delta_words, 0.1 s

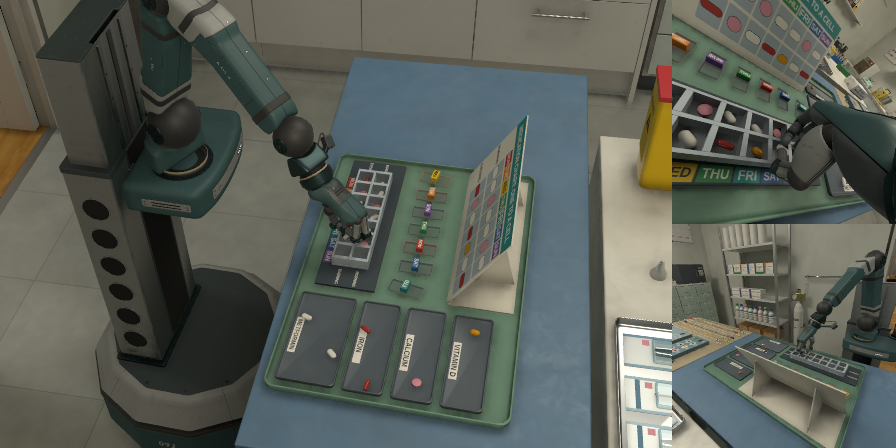R -16 1243 1218, 0 100 0, 76 0 -65, 1, tips 17 34 107, 19 56 108, 7 44 67. Base. Camera 1275, -2 70 71, 100 3 0

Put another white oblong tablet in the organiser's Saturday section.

R right 0 tipaway 0 open 4t500496501i500503500m500500499 B500500500
